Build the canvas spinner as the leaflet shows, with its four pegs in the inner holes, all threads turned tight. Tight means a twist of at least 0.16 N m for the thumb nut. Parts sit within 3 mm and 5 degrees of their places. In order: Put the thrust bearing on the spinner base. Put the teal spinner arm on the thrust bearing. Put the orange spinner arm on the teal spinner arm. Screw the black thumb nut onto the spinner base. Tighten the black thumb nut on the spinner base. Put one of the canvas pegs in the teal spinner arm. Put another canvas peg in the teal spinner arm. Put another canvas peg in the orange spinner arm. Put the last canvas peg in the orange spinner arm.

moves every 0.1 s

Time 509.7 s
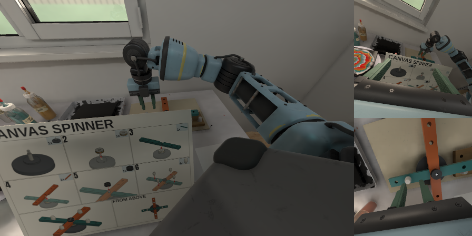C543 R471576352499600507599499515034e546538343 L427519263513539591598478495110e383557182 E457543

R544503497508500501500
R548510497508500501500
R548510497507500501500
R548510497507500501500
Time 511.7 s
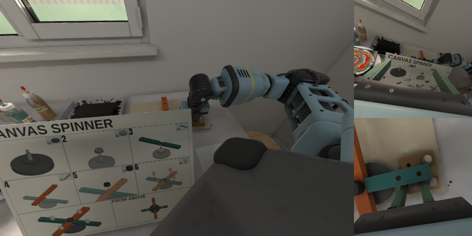C543 R516597354495595532599500515034e596544334 L427518262513539591598479495110e383557182 E457543

hold
R500499500500500500467
R500500500
hold
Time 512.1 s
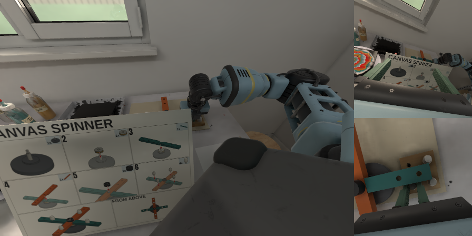C543 R516597354495595532599500515019e596544334 L427518262513539591598479495110e383557182 E457543

hold
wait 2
R500494500
R500488499
R500485497
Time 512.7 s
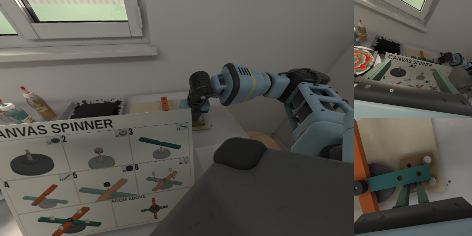C543 R516594354495595532599500515019e596543334 L427518262513539591598479495110e383557182 E457543

R500483496
R499471498
R496462501
R488477506e486492507
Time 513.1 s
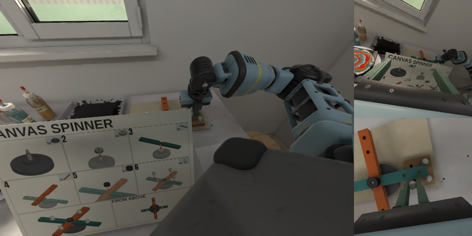C543 R515582353495595532599500515019e595541334 L427518262513539591598479495110e383557182 E457543

R482499510
R486506508
hold
hold
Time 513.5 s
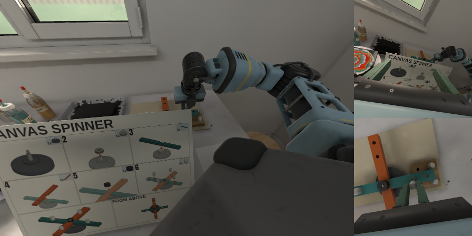C543 R510582356496595532599500515019e590540337 L427518263513539591598479495110e383557181 E457543

hold
R500501500
hold
hold
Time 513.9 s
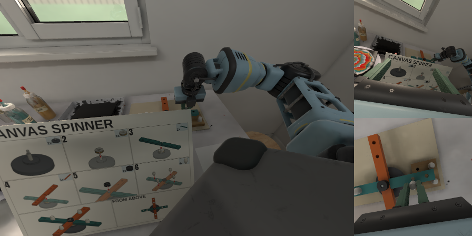C543 R510583356495595532599500515019e590541337 L427518263513539591598479495110e383557182 E457543

hold
R499501506500500500509
R498502511
R498503509
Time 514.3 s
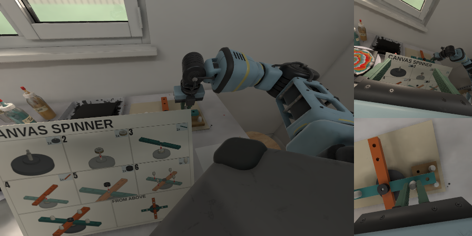C543 R510583359495595532599500515020e589541337 L427518263513539591598479495110e383557182 E457543

R499503505500500500509
R500502502
R500501500
hold
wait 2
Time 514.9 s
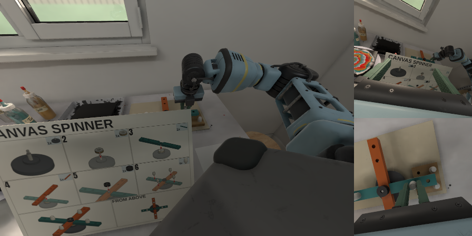C543 R510584359495595532599500515020e589541337 L427518263513539591598479495110e383557182 E457543

R500501500499500499500
R500502500
R500502500500500500500
R500501500
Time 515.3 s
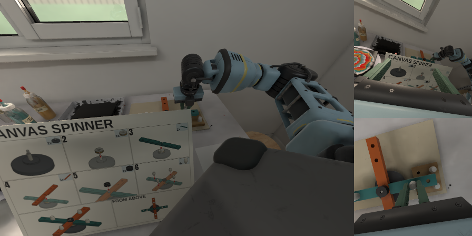C543 R510585359496595531599499515020e589541337 L427518263513539591598479495110e383557182 E457543

hold
hold
R500501500
hold
R500501500
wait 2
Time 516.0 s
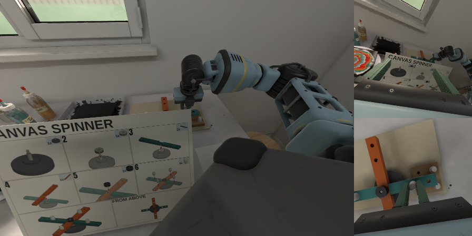C543 R510585359496595531599499515020e589541337 L427518263513539591598479495110e383557182 E457543

hold
R500502500
R500504500
R500505500
R500505500
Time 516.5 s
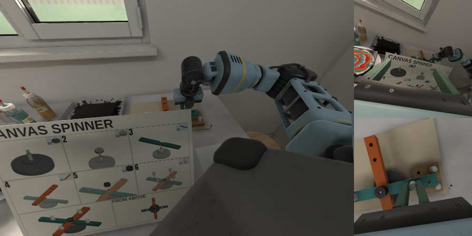C543 R510587359496595531599499515020e589542337 L427518263513539591598479495110e383557182 E457543

hold
R500501500
R500500500500500500509
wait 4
R500501500500500500513
